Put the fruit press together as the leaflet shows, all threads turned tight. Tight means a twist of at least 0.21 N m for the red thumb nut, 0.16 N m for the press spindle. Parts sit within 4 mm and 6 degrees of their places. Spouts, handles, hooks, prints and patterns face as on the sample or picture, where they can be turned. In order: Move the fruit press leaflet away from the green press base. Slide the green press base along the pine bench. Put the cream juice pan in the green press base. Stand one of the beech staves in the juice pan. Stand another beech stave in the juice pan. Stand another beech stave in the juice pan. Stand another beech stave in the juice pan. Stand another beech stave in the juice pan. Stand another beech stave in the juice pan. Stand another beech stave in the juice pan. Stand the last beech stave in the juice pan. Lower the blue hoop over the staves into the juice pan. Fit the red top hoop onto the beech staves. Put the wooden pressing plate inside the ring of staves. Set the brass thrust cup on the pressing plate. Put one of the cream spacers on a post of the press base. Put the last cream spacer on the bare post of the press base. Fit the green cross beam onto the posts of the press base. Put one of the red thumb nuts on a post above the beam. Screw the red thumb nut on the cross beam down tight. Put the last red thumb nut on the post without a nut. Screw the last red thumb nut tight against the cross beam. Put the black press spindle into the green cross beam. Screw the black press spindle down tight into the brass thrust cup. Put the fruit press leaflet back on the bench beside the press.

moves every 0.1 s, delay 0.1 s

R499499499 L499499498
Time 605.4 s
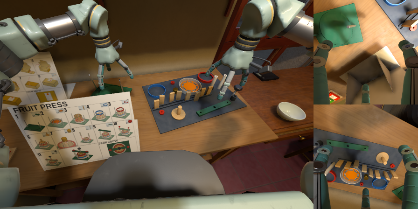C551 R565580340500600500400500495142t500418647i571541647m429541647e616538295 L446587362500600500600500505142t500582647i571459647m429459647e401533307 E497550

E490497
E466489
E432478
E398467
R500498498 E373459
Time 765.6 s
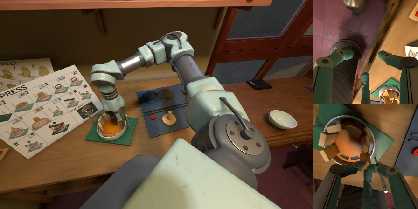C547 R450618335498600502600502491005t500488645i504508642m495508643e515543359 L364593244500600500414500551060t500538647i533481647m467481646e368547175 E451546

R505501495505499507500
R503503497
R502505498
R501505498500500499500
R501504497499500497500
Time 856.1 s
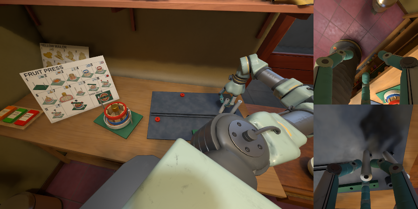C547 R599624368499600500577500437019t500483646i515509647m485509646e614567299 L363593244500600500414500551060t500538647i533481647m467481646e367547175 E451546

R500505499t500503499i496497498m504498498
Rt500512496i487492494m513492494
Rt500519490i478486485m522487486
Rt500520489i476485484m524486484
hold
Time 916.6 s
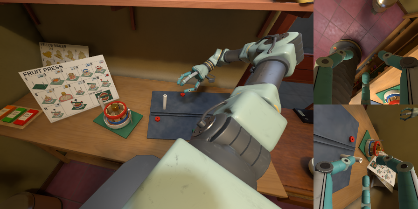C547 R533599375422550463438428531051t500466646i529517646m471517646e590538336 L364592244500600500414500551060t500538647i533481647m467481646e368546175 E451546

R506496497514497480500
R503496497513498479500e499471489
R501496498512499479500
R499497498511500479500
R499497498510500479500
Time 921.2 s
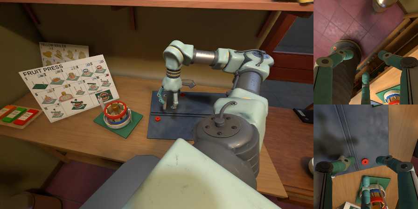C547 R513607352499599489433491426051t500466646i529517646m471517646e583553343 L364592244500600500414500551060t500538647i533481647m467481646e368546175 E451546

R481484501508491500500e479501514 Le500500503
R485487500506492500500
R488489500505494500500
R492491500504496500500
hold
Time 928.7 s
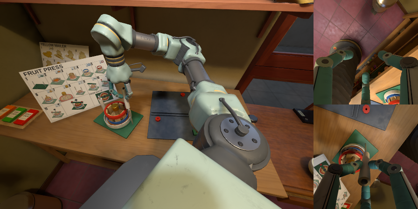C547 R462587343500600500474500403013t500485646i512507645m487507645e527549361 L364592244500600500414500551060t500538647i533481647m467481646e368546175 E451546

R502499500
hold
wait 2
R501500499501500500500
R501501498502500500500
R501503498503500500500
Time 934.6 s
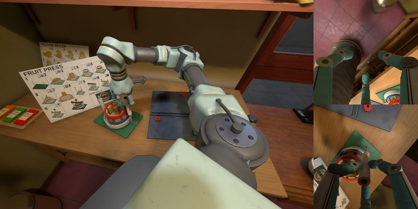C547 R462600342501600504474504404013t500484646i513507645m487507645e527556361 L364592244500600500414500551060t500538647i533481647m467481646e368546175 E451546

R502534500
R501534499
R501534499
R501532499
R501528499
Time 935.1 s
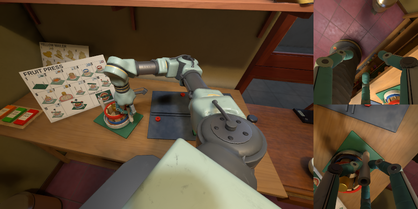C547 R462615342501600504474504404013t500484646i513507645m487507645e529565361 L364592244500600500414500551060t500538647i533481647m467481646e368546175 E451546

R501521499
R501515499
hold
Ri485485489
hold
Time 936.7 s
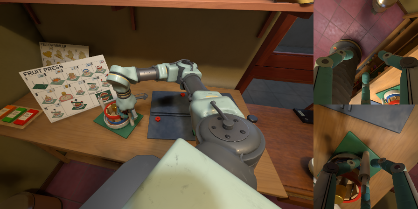C547 R462620342500600504474504404033t500474646i521511646m479511646e529570360 L364592244500600500414500551060t500538647i533481647m467481646e368546174 E451546

R507449499500499500500t500479500i520512500m480512500
R516449500500498500500i513508500
R532459501500495500500m494504500
R546471501499494500500
R552484501499493499500
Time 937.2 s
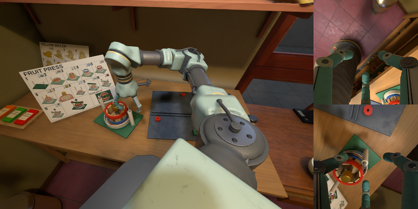C547 R469602343500600504477504403084t500450646i543525646m457525646e532558361 L364592244500600500414500551060t500538647i533481647m467481646e369546175 E451546

R552492501499493499500
R551499502499492499500
R551504503500492500500
R550513504499492500500
R546521506500493500500
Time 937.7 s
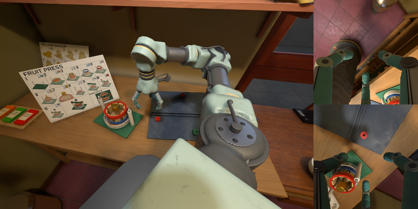C547 R490600344500600503488503401085t500450646i544525646m456525647e555555358 L364592244500600500414500551060t500538647i533481647m467481646e368546175 E451546

R539531505499494499500
R530536505500495499500
R518534502
R509527501
R503516499
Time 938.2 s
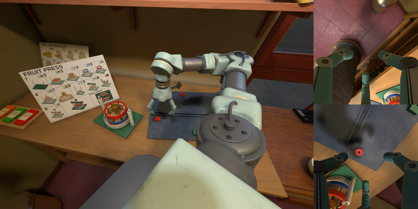C547 R503613346500600502496502400085t500450646i544525646m456525647e573557350 L364592244500600500414500551060t500538647i533481647m467481646e368546175 E451546

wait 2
R500499499
hold
B500500499
B503504490
B509512473
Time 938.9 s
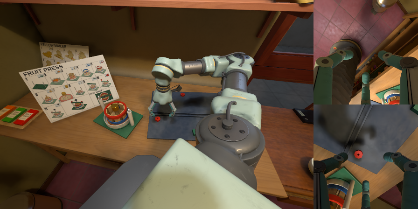C547 R504616346500600503496503400085t500450646i544525646m456525647e574558350 L364592244500600500414500551060t500538647i533481647m467481646e368546175 E451546

B516520454
B521525441
B523526436
B522526438
B518522448
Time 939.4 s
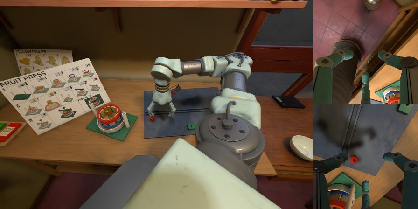C547 R503616346501600503496503400085t500450646i544525646m456525647e573558351 L363593244500600500414500551060t500538647i533481647m467481646e368546175 E451546

B513515463
B506506483
hold
hold
hold
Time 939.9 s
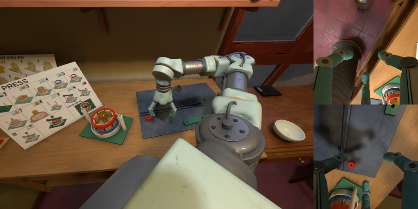C547 R504616346501600503496503400085t500450646i544525646m456525647e575558349 L365592244500600500414500551060t500538647i533481647m467481646e369546175 E451546

hold
hold
hold
hold
hold
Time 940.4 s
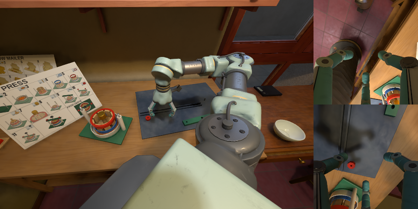C547 R504617346501600503496503400085t500450646i544525646m456525647e574558350 L364592244500600500414500551060t500538647i533481647m467481646e368546175 E451546

hold
hold
hold
hold
R503492499
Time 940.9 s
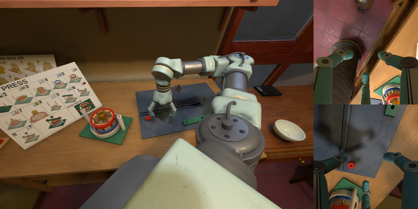C547 R504616346500600503496503400085t500450646i544525646m456525647e574558350 L364592244500600500414500551060t500538647i533481647m467481646e368546175 E451546

R507485499500499500500
R516477500500498500500
R527474502500496500500
R544479505500493500500
R558487508499491500500
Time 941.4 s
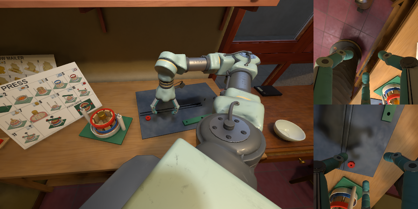C547 R508611346500600503498503400085t500450646i544525646m456525647e578555347 L364592244500600500414500551060t500538647i533481647m467481646e368546175 E451546

R569496511499489500500
R574503512499489500500
R576510510499488500500e548482441
R573516507499489500500e542485442
R564521502500490500500e529489452
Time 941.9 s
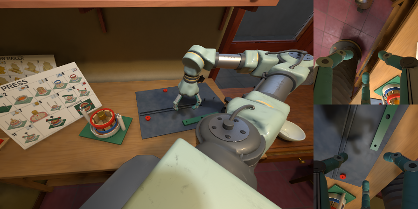C547 R535609351500600501513501401085t500450646i544525646m456525647e601547326 L364592244500600500414500551060t500538647i533481647m467481646e368546175 E451546

R554523499500492499500e522491461
R546525497500493499500e515495470
R541526497500493499500
R535530497500494500500
R527533498
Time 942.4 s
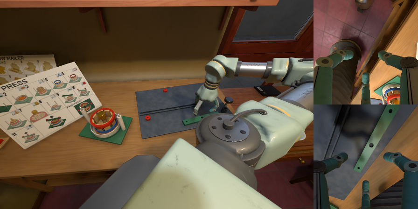C547 R558619352500600500525500403085t500450646i544525646m456525647e611543308 L364592244500600500414500551060t500538647i533481647m467481646e368546175 E451546

R517531498500498500500
R508525499
R502514499
hold
R499500499
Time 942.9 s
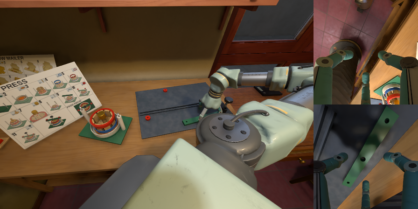C547 R565631351500600499529500404085t500450646i544525646m456525647e612545306 L363592244500600500414500551060t500538647i533481647m467481646e367546175 E451546

hold
hold
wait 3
R499498499
hold
hold
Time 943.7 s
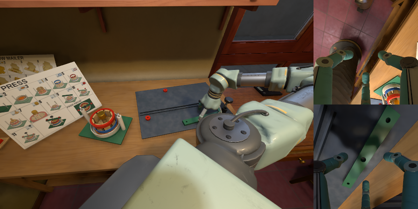C547 R565632351500600500529500404085t500450646i544525646m456525647e612545307 L364592244500600500414500551060t500538647i533481647m467481646e368546175 E451546

hold
R501507498t500505500i496498500m504498500
R501515498500499500500t500512500i489494500m510494500e499507505
R501522499t500512500m510494500e499512506
R501521500t500512500i490494500m510494500e498511507
R501515499t500511500i490494500m510494500e497507507
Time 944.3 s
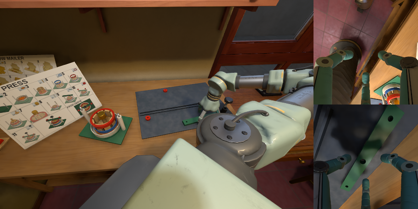C547 R565636351500600500529500404067t500459646i536521647m464521647e612547308 L364592244500600500414500551060t500538647i533481647m467481646e368546175 E451546

Rt500511500i490494500m511494500
Rt500510500i490494500m510494500
Rt500503499i496498498m505497498
Rt500508497i491494496m509494496
Rt500513494i485490492m514490492
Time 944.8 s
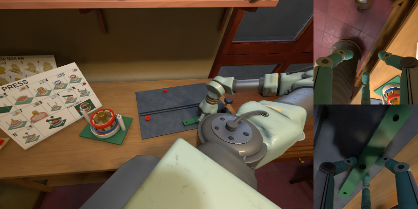C547 R565641351500600500529500404042t500471647i525515647m476515647e611549309 L364593244500600500414500551060t500538647i533481647m467481646e368546175 E451546

Rt500515494i487489493m513490493
Rt500518493i489488494m511489494
Ri494488496m507489496
Rt500517494i495488497m505488497
hold
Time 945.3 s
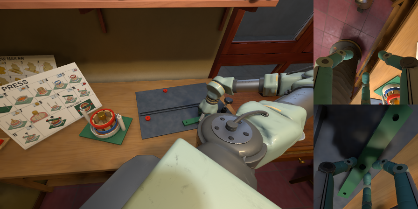C547 R565641351500600500529500404032t500471646i517514643m484514643e611549309 L364593244500600500414500551060t500538647i533481647m467481646e367546175 E451546

Ri496487496m504487496
hold
R500499499
Ri497487496m503487496
hold
Rt500518493i498486497m502487497
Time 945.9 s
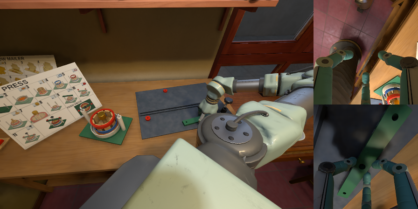C547 R565641351500600500529500404032t500470647i517513644m483513644e611549309 L364593244500600500414500551060t500538647i533481647m467481646e368546175 E451546

R500498499
R501491499m501487497
R500483499
R493470499500501500500i499486497m500487497
R483461498501502500500
R463459499501504500500
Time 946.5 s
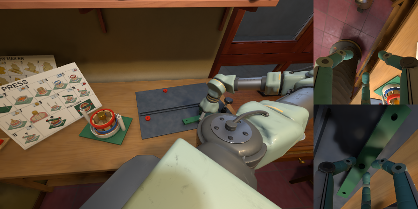C547 R565637351500600500529500404032t500469647i517512644m483512644e612547308 L364593244500600500414500551060t500538647i533481647m467481646e367546175 E451546

R446464500500505500500e484505532
R432469502500506500500e474512548
R426471504500507500500e464516557
R424471504500508500500
R423471502500508501500
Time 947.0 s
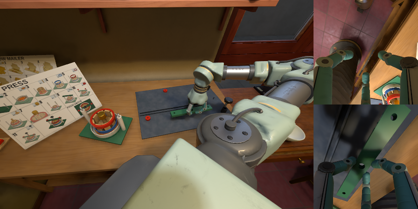C547 R543622352500600500522500403032t500469647i517511645m483511644e605549321 L363593244500600500414500551060t500538647i533481647m467481646e368546175 E451546

R423472499500508501500
R422473497500508501500
R422474494500508500500t500520492
R421475493500508500500
R421476490500508500500e418505542 Le500499502
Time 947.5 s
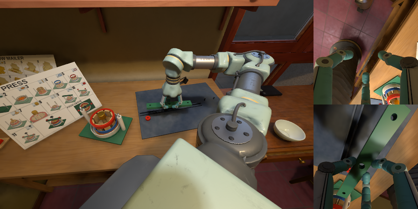C547 R511611352500600500510500401032t500469647i517511645m483511644e581554345 L364592244500600500414500551060t500538647i533481647m467481646e368546175 E451546

R421478488500508501500e417499535
R422478486500508501500e416496527
R423479485501508500500e415495520
R423480484501508500500
R422480483501508500500
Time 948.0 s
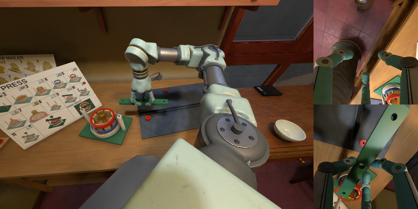C547 R478602348500600500498500400032t500469647i517511645m483511644e546554360 L364592244500600500414500551060t500538647i533481647m467481646e368545174 E451546

R422481483500508501500
R423482482500508501500
R427484484500508501500
R433488485500507501500
R443498488500506501500
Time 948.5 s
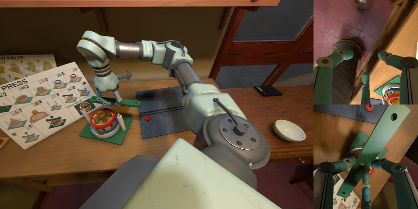C547 R445596341500600500487500401032t500469647i517511645m483511644e511551359 L364592244500600500414500551060t500538647i533481647m467481646e369546174 E451546

R454509492501505501500
R471518495
R486520498
R497513499
R501506500
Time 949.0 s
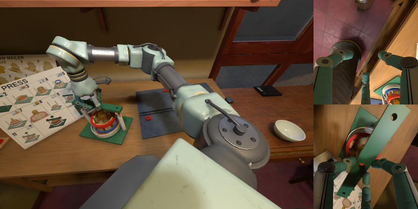C547 R426600338500600500480500402032t500469647i517511645m483511644e494553354 L364592244500600500414500551060t500538647i533481647m467481646e369546174 E451546

hold
hold
hold
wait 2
R503498500
hold
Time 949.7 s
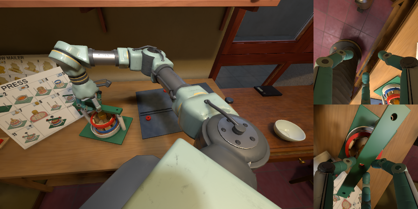C547 R426602338500600500480500402032t500469647i517511645m483511644e494554354 L364592244500600500414500551060t500538647i533481647m467481646e369546174 E451546

hold
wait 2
R501498499
R501500498501500498500
R500502497
R500504497502500498500
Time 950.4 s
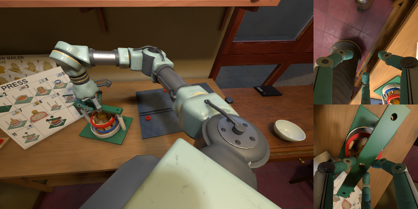C547 R426602338500600500480500402032t500469647i517511645m483511644e494555354 L364592244500600500414500551060t500538647i533481647m467481646e369546174 E451546

R500505498
R501505499
R502505500
R502505500
R502505500
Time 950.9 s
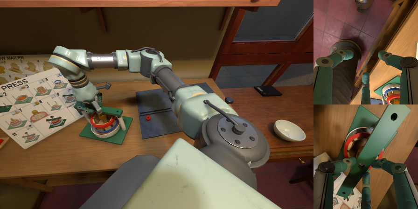C547 R426605338502600502480502402032t500469647i517511645m483511644e493556354 L364592244500600500414500551060t500538647i533481647m467481646e369546174 E451546

R501505500
R501505500
R501505499
R501505499
R501506499
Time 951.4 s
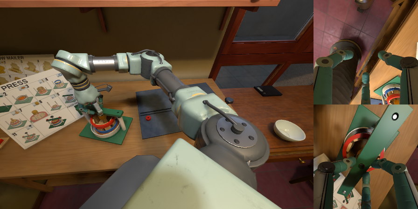C547 R426608338502600502480502402032t500469647i517511644m482511644e493558354 L364592244500600500414500551060t500538647i533481647m467481646e369546174 E451546

R501505500
R501497500
hold
hold
Ri499487496m499489498
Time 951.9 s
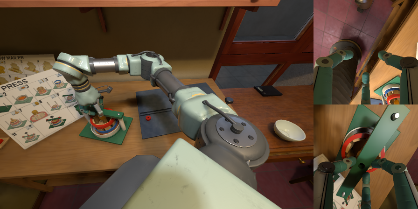C547 R426609338502600502480502402032t500469647i518511645m483511644e493558353 L364592244500600500414500551060t500538647i533481647m467481646e369546174 E451546

hold
hold
hold
R501499500
R502501500
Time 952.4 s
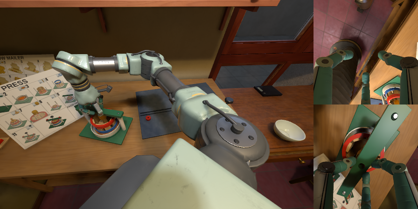C547 R426609338502600502480502402032t500469647i517511644m483511644e493558354 L364592244500600500414500551060t500538647i533481647m467481646e369546174 E451546

R502502500
R502502500
R501502500
R501502499
hold
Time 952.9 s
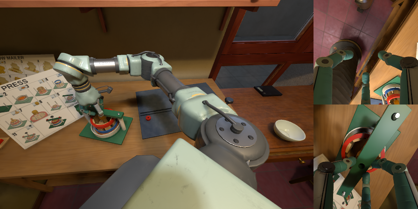C547 R426610338502600502480502402032t500469647i517511644m483511644e493559354 L364592244500600500414500551060t500538647i533481647m467481646e369546174 E451546

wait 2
R502500500t500511496i499496498m501496499
Rt500501500i499500500m501500500
Rt500499500i501501500m499501500
Rt500497500i503501500m497501500
Rt500496499i505501500m495501500
R501498500t500492499i512505501m488505501
R501492500t500490500i517508502m483508502
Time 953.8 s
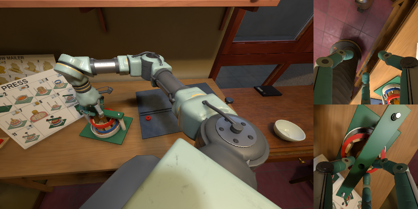C547 R426611338502600502480503402038t500465647i519513644m481513644e493559354 L364592244500600500414500551060t500538647i533481647m467481646e369546175 E451546

R501484499t500494500
R504473500500499500500i509504501
R509464501499495500500m496502501
R520465503499487500500
R533471504499479500500
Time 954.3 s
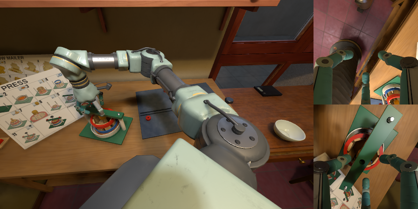C547 R427604338502600502482502402067t500457646i536521646m465521646e494554354 L364592244500600500414500551060t500538647i533481647m467481646e369546174 E451546

R547479506499469500500
R558484507499462500500
R567493510499456500500
R571504513499452500500
R570519517499452500500
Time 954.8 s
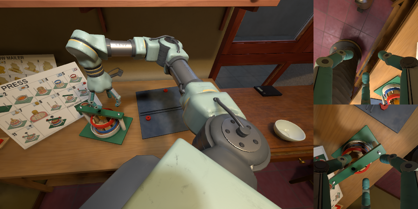C547 R445595340501600502526501403068t500457646i536521646m463521647e512547359 L364592244500600500414500551060t500538647i533481647m467481646e369546174 E451546

R565531519498454500500
R560540521499457500500
R556544521499459500500
R549548518500464500500
R541551514500471500500
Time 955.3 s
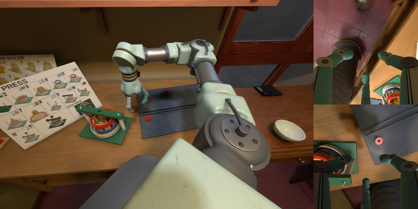C547 R472607349500600500580500440068t500457646i536521646m463521647e542551360 L364592244500600500414500551060t500538647i533481647m467481646e368546174 E451546

R529552508500480500500
R519548505500487500500
R510538502500493500500
R504526500
R501514500
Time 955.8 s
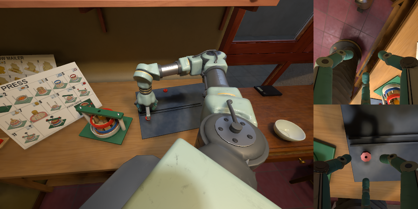C547 R484628353500600499594500466068t500457646i536521646m464521647e554559358 L364592244500600500414500551060t500538647i533481647m467481646e368546175 E451546

hold
R501500499
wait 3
R500499499
hold
hold
R499505499t500505500i496498500m504497500
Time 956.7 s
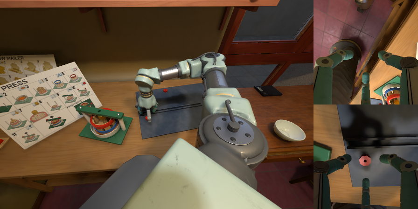C547 R484632353500600500594500467068t500457646i536521646m464521647e554561358 L364592244500600500414500551060t500538647i533481647m467481646e368546175 E451546

R498512499501499500500
R498519499t500505500m504497500
R499519499t500505500i496498500m505497500
R500514499500500500500t500505500i496498500m505497500
Rt500505500i496498500m505497500
